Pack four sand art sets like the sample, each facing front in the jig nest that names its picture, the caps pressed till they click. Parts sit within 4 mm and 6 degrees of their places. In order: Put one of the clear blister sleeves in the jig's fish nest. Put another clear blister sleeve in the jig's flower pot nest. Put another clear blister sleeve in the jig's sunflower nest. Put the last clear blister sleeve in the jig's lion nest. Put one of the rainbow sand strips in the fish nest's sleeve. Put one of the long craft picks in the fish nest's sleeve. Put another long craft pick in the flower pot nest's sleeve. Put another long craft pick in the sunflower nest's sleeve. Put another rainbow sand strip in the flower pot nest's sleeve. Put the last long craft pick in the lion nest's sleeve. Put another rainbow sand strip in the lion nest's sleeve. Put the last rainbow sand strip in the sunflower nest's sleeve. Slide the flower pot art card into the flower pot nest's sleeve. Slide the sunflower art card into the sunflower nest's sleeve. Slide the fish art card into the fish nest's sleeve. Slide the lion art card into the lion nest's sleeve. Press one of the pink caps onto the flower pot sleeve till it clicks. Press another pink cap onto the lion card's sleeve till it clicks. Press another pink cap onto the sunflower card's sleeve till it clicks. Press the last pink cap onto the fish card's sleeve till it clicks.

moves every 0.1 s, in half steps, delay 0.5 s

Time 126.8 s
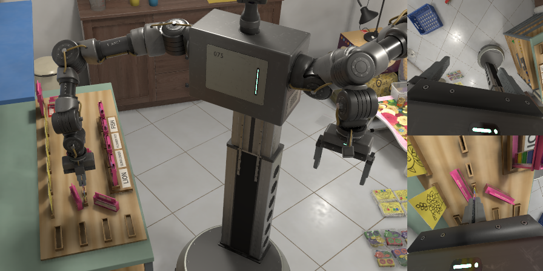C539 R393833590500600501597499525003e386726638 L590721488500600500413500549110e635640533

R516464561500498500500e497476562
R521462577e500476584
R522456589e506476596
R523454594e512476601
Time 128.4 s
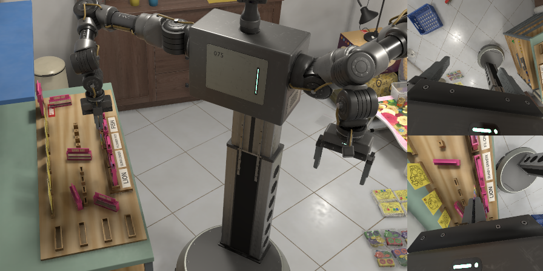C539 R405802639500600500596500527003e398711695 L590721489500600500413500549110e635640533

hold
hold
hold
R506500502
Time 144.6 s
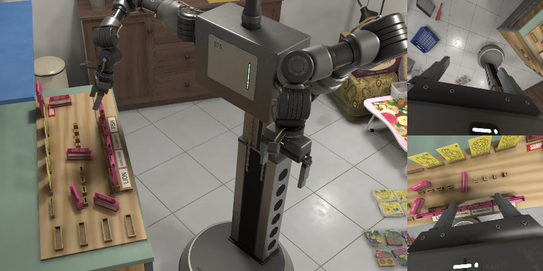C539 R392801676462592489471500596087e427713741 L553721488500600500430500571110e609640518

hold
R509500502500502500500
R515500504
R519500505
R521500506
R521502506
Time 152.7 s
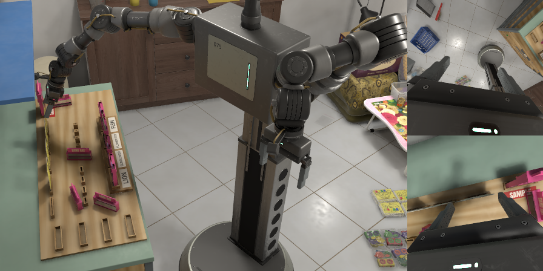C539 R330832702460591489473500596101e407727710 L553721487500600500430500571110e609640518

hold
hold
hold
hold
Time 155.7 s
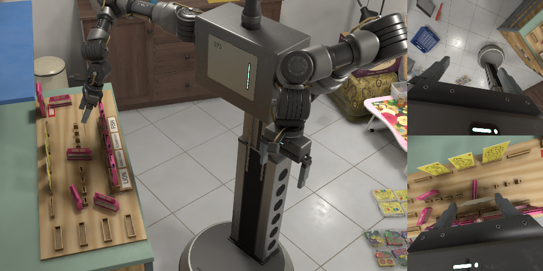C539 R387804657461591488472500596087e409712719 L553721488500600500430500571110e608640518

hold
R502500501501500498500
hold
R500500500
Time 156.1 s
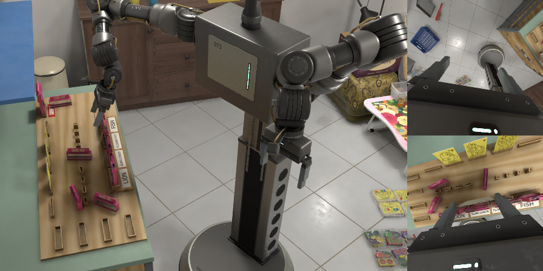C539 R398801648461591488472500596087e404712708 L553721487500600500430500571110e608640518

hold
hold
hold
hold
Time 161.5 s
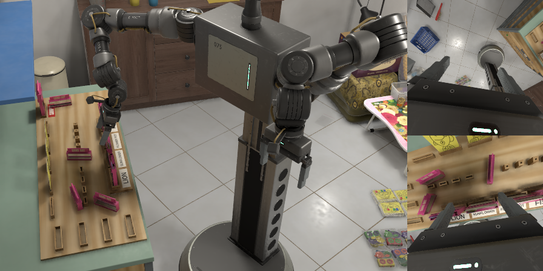C539 R399819642462592490473500596101e400721696 L553721488500600500430500571110e609640518

R426520442
R437518451498500503500
R451514462
R464510472
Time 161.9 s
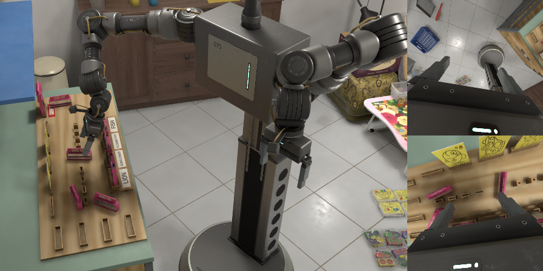C539 R383823629461592490473500596101e398723685 L553721488500600500430500571110e609640518

R476506481
hold
hold
hold
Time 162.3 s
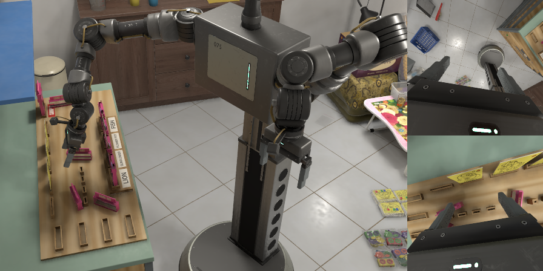C539 R369828618460591489474500596101e398726674 L553721487500600500430500571110e609640518

hold
hold
R500500503
hold
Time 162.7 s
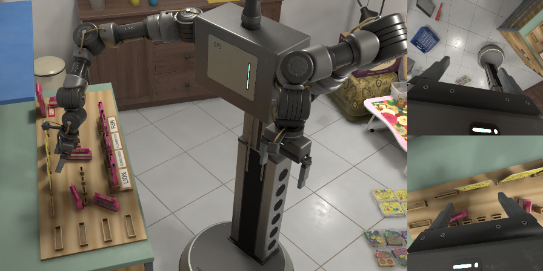C539 R364829614460591488473500596101e398727672 L553721487500600500430500571110e609640518

hold
hold
hold
hold
hold
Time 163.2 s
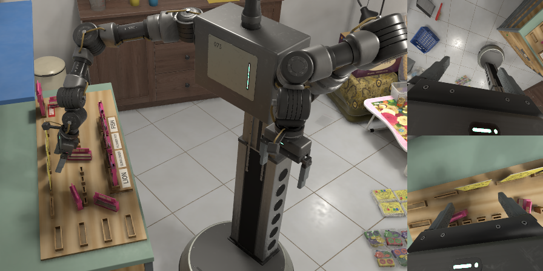C539 R365829615460591488473501596101e398727672 L553721488500600500430500571110e609640518

R485504496502500501500
R471510492
R463512489
R462512490
R466510491
R477508494
hold
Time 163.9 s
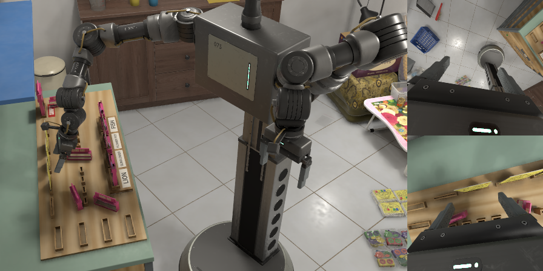C539 R363829614459591489474500596101e398727671 L553721488500600500430500571110e609640518

R497500500
R500500500
R500500500500500500483
hold
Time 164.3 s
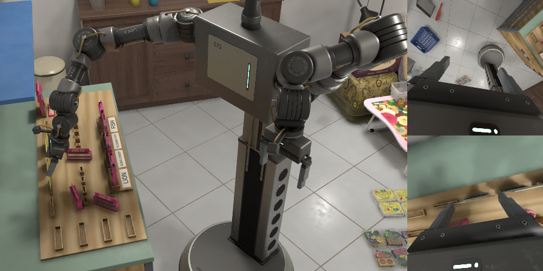C539 R355832612459591489473500596101e398729666 L553721487500600500430500571110e609640518

hold
hold
R500494500
R500486500
R500480500
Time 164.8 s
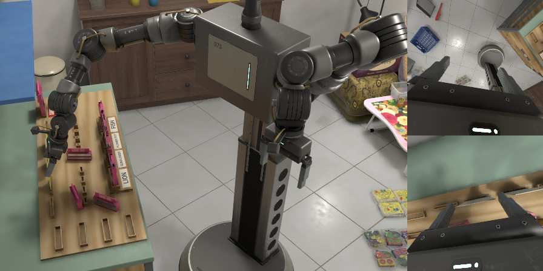C539 R354832612459591489473500596089e398730666 L553721488500600500430500571110e609640518

R500476500
R502474507
R505468519
R512466537
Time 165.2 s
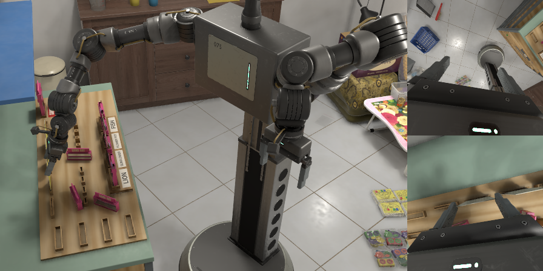C539 R354831612459591489473500596087e398729666 L553721488500600500430500571110e609640518

R515466552e497466556
R521468567e501470570
R526464584e508470587
R528462593501500498500
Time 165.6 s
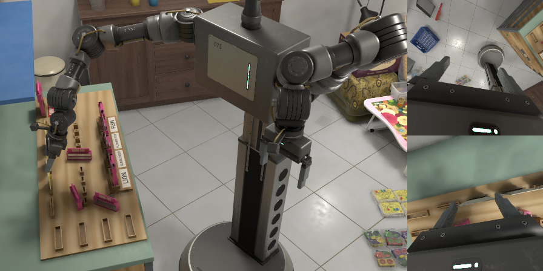C539 R355826613459591489473500596087e397725670 L553721487500600500430500571110e609640518

R530464597
R532468599
R532474599
R531476600
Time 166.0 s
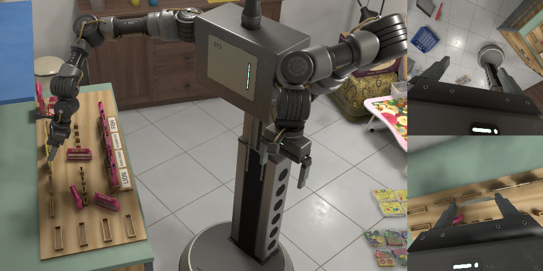C539 R358819625459591489473500596087e398719685 L553721487500600500430500571110e609640518

R531480600501500498500
R532482602
R532482602
R532482602
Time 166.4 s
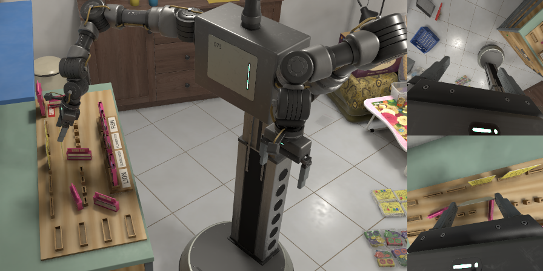C539 R365812645460591489473500596087e404715707 L553721488500600500430500571110e609640518

R532482602
R532482602500500497500e589500585
R531482603
R531484593
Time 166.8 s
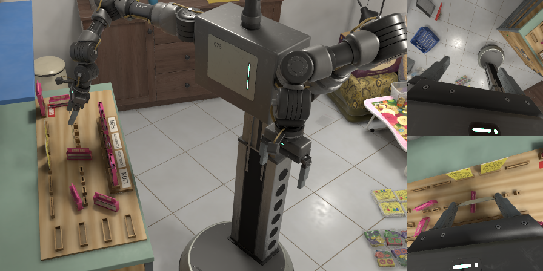C539 R371808666460591490473499596087e416713728 L553721488500600500430500571110e609640518

R525486581
R521488564
R513492545
R508496529
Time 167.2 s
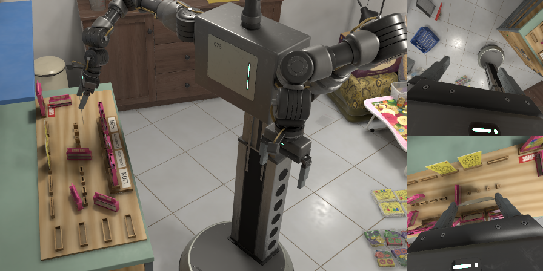C539 R378804687461591489473500596087e434712746 L553721488500600500430500571110e609640518

R503498512
hold
hold
hold
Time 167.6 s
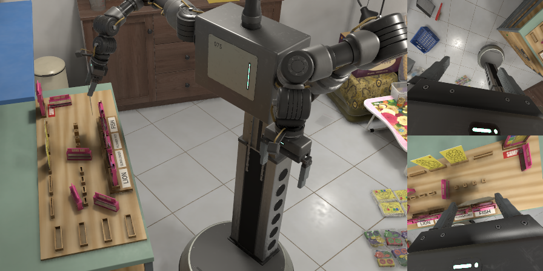C539 R383801702461591489473500596087e445712753 L553721488500600500430500571110e609640518

hold
hold
hold
hold
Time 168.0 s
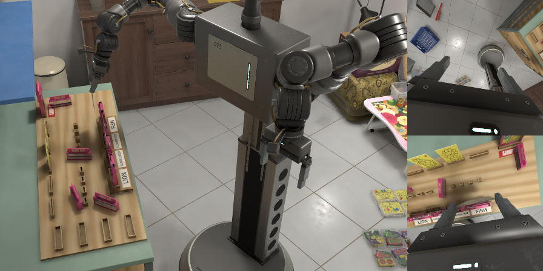C539 R384800706461591489473500596087e449711755 L553721488500600500430500571110e609640518

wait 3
R507500501501500498500
R516500502
R520500503e515502510
R522500504e519506508
R522500504501498498500
R519504505
R512512501
R504520501
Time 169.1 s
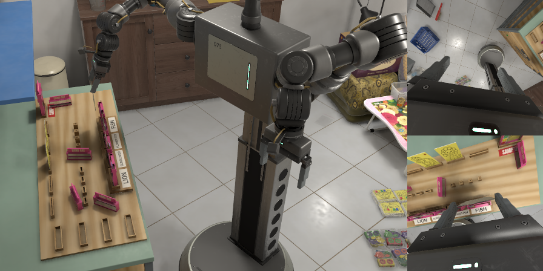C539 R386801706462592490473499596087e450711756 L553721488500600500430500571110e609640518

R500514500
R500506500
hold
hold
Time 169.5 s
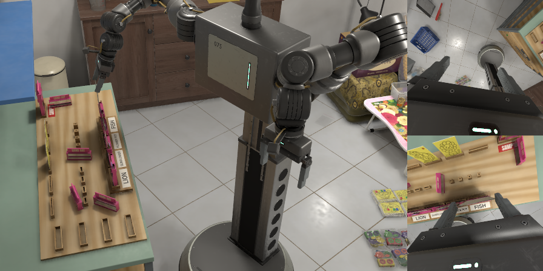C539 R390801707462592490472499596087e452711757 L553721488500600500430500571110e609640518

R500520500
R500546500
R500568500e480522490
R500576500
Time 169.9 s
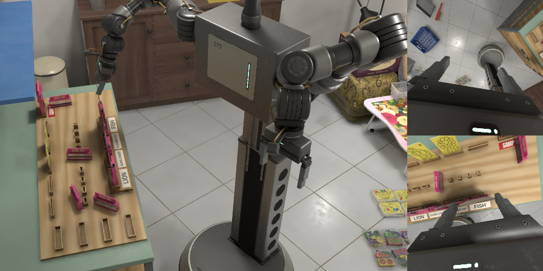C539 R390804707462592490472499596087e452712757 L553721488500600500430500571110e609640518

R500574500
R502564501e451494475
R502544501e456488475
R502528501e469494481
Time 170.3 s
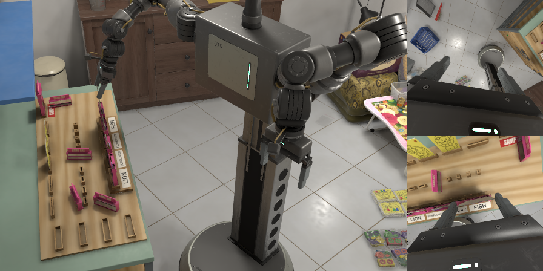C539 R390812707463592490472499596087e449714755 L553721487500600500430500571110e609640518

R501514498e485498490
hold
hold
hold
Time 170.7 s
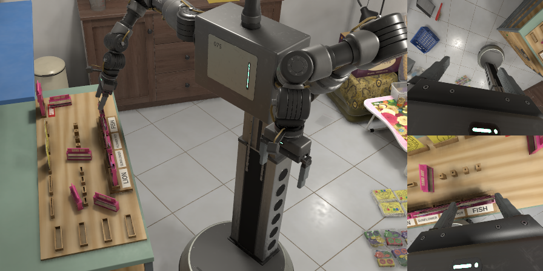C539 R390825707462592490472499596087e440714750 L553721488500600500430500571110e609640518

hold
hold
R500500500500500500514
hold
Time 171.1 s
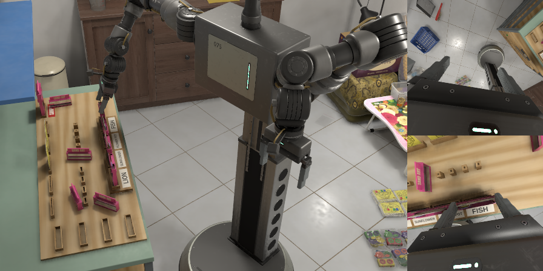C539 R390827707462592490472499596087e438714749 L553721488500600500430500571110e609640518

hold
hold
R500494500
R500484500
